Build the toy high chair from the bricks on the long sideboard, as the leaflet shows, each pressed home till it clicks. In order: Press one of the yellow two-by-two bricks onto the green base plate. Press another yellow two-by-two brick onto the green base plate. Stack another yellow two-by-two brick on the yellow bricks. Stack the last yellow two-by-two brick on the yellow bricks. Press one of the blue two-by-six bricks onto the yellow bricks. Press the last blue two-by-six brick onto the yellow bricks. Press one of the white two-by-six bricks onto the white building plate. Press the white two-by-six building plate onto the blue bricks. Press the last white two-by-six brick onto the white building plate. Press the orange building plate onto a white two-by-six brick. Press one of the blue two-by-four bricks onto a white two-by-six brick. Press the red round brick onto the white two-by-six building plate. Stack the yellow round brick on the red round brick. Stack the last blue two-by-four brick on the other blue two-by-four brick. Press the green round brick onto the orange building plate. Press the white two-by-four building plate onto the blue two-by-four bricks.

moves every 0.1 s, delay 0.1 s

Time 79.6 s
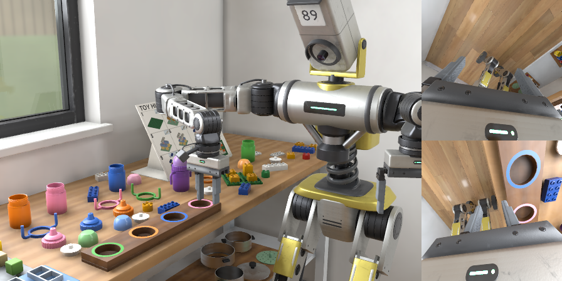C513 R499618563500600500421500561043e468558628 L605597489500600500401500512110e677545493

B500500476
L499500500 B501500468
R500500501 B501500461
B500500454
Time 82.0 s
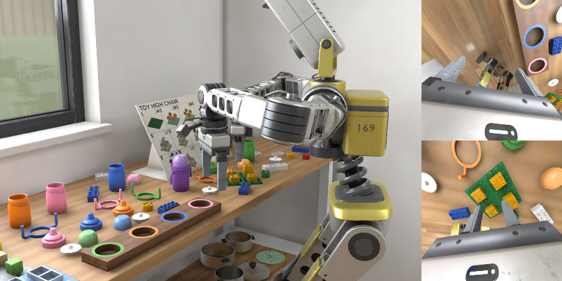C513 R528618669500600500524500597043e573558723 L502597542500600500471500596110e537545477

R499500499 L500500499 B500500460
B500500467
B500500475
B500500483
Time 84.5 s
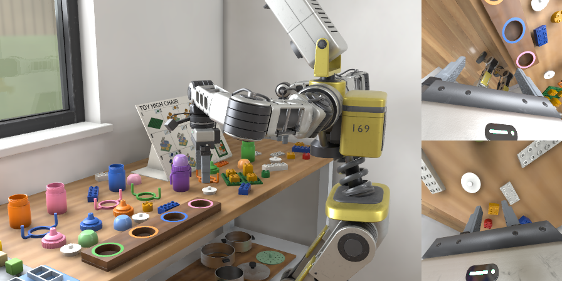C513 R576620744499600499467500594044e641555714 L495597555500600500485500599110e519546487

R525501547501484500500
R526501547501485500500
R526502547500485500500
R525503547500484500500
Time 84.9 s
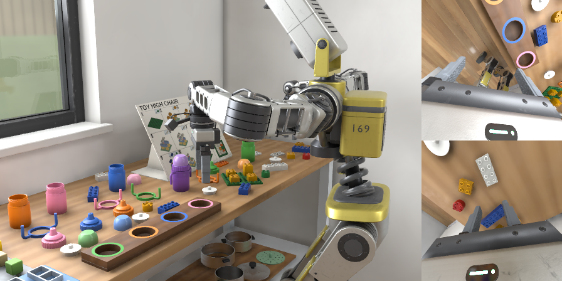C513 R588620764500600500447500585046e640554715 L495597555500600500485500599110e519546487

R524505545501485500500
R523507541501487499500
R518508531501490499500
R510509520501493500500
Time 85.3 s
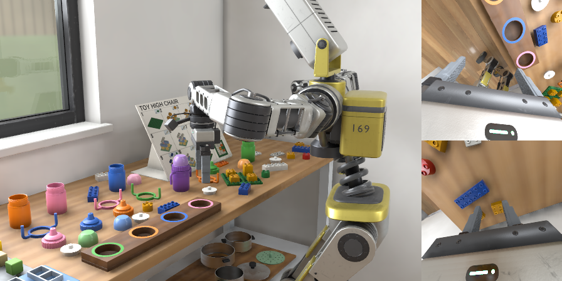C513 R599622783500600499430500572046e630556720 L495597555500600500485500599110e519546487

R504506510
R501502503
hold
hold
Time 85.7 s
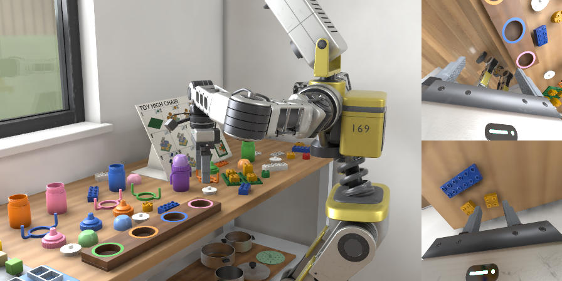C513 R602625789499600500426500567046e625557722 L495597555500600500485500599110e519546487

R500515500
R501528500
R501529501
R501521501
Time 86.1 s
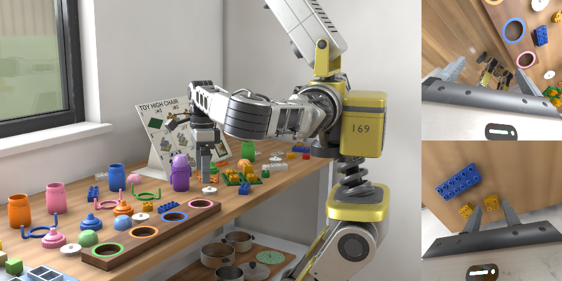C513 R602631789500600500426500567046e624558722 L495597555500600500485500599110e519546487

R500511500
hold
R499500500
R499500500500500500460
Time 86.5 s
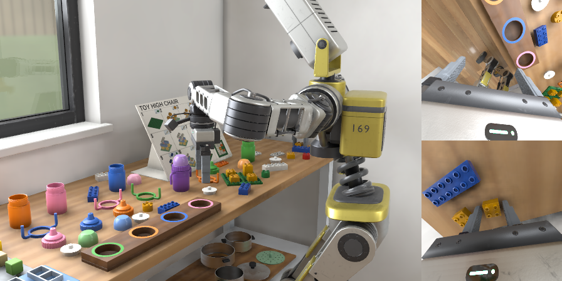C513 R602637789500600500426500567046e621559723 L495597555500600500485500599110e519546487

R499500500500500500460
R500500500500500500460
R500500500500500500490
R500500500500500500490
R500500500500500500490
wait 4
R500485500
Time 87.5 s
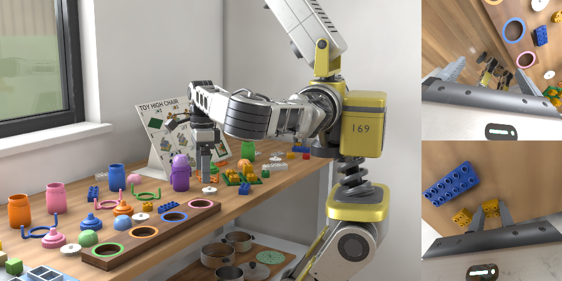C513 R602637789500600500426500567031e621559723 L495597555500600500485500599110e519546487

R499471498
R494464490500501500500
R487465482499503500500
R479472471500505500500
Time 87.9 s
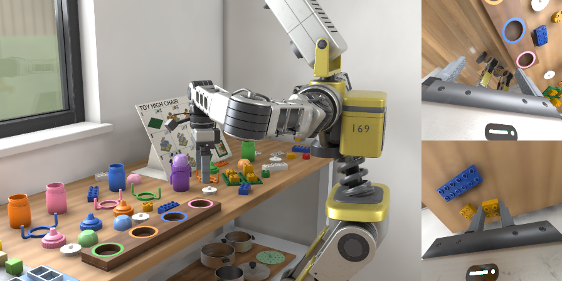C513 R601627787500600500426499568031e627556721 L495597555500600500485500599110e519546487

R472482461500507500500e523499490 Le500500499
R468490456499508500500e517502492
R466496455499508500500
R467499454499507500500
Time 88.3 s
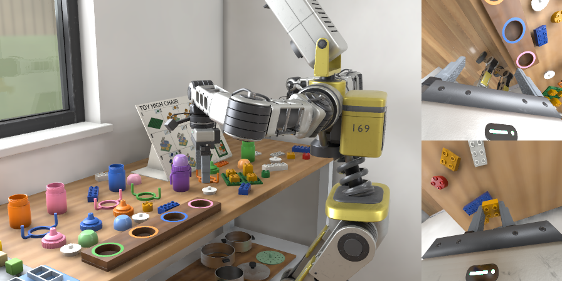C513 R589617772500600501433499574031e636555717 L495597555500600500485500599110e519546487

R467500454499507500500
R467501454499508500500
R466501454499508500500
R467501455499508500500
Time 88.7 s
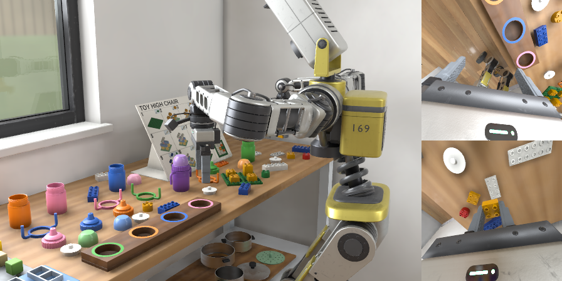C513 R575617752500600501442500581031e637555717 L495597555500600500485500599110e519546487

R467500455499508500500
R467500455499508500500
R467500455500508500500
R467500455500508501500
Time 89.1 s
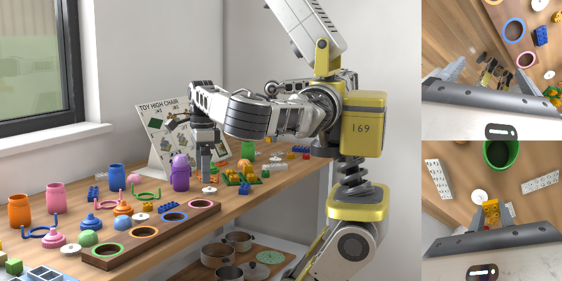C513 R560617733501600500452500588031e631555720 L495597555500600500485500599110e519546487

R467500455500508501500
R468501456499508500500
R467501456499508500500e459500508 Le500501500
R467500455500508500500
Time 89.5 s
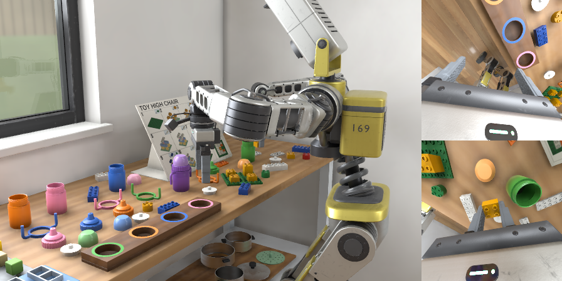C513 R546617713500600500462500593031e617557724 L495597555500600500485500599110e519546487

R467499456500508500500
R468501455500508500500
R468502456500508501500
R469505457500508501500
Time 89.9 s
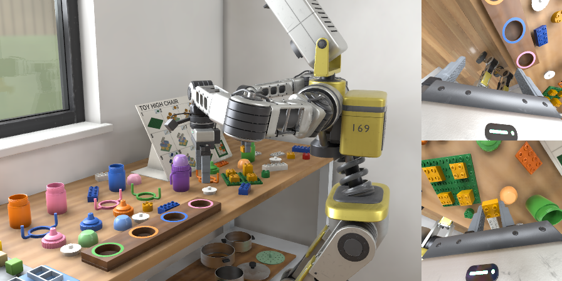C513 R532617694500600500474500596031e596557725 L495597555500600500485500599110e519546487

R471509461499507500500e453503488
R479515472499505500500
R488519485
R496521494500501501500
